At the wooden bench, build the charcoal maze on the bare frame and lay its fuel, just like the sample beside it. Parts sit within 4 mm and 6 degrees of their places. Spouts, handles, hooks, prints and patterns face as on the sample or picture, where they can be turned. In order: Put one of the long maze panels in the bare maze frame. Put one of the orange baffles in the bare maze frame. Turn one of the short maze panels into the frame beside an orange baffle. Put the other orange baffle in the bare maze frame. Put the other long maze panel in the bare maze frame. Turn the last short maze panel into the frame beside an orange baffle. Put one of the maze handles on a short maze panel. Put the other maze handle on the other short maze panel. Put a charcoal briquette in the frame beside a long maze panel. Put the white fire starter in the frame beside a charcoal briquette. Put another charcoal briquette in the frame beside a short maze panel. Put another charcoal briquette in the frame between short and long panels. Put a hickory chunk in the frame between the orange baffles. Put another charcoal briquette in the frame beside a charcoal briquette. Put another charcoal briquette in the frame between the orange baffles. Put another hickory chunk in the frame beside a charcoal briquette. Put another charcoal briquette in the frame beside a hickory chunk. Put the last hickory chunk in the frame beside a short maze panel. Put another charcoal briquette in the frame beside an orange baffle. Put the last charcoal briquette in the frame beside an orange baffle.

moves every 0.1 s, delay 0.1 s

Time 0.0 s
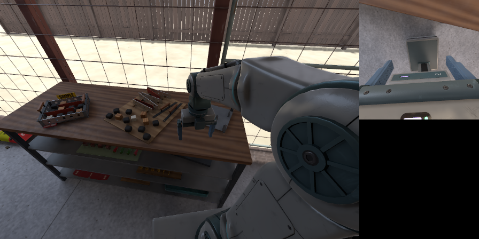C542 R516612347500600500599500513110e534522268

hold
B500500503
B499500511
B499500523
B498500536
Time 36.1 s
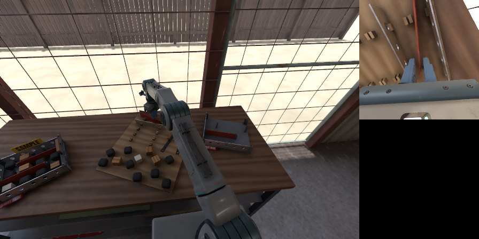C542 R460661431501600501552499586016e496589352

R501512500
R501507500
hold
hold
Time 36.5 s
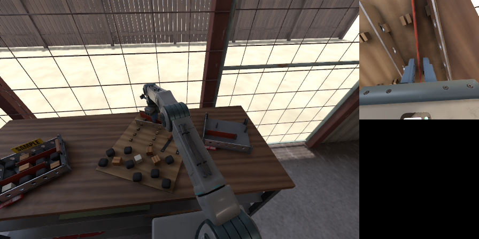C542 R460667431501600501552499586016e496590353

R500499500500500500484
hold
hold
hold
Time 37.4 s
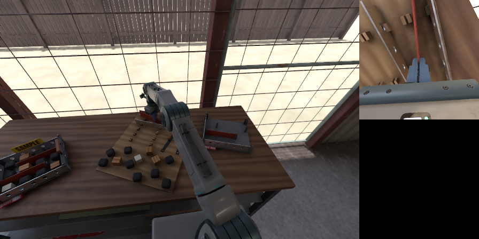C542 R460663431501600501552499586002e496590353

R525470496
R541475495500498500500
R554482492500496500500
R562490491500496500500
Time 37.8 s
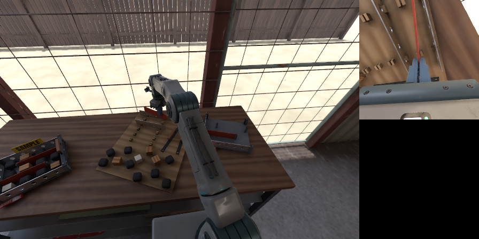C542 R470653430501600501551499586002e502577350

R565494490500495500500
R565497490500495500500
R565498491500495500500
R565499491500495500500
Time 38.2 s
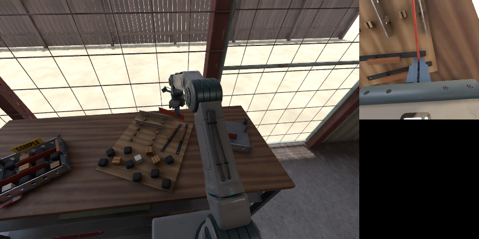C542 R500650425501600501544499590002e517562345

R565499491500495500500
R565498490500495500500
R565498490500495500500e528490492
R565498491500495500500
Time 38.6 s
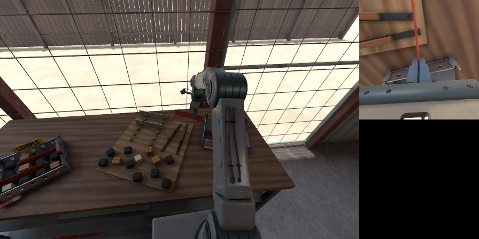C542 R528650421500600501537499593002e532555342

R564498491500495500500
R565499491500495500500
R565499490500495500500
R565499491500495500500
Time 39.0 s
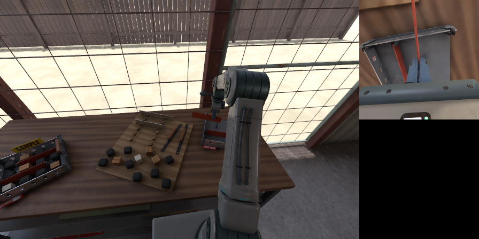C542 R556649417500600500529499596002e544553339

R564499491500495500500
R561501491500496500500
R555503492500497500500
R542505493
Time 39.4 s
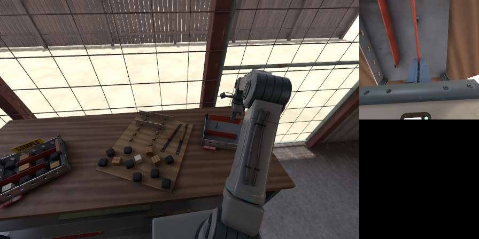C542 R582650413500600500523500597002e557555337

R528507496
R514504498
hold
R500500500
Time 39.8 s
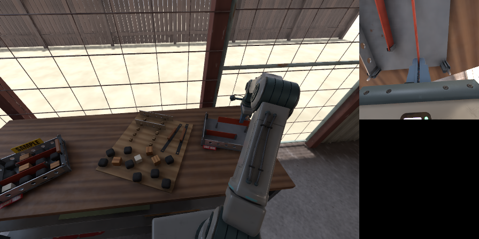C542 R593652411500600500522500598002e564558336

R499500500500499500500
hold
hold
R500504500
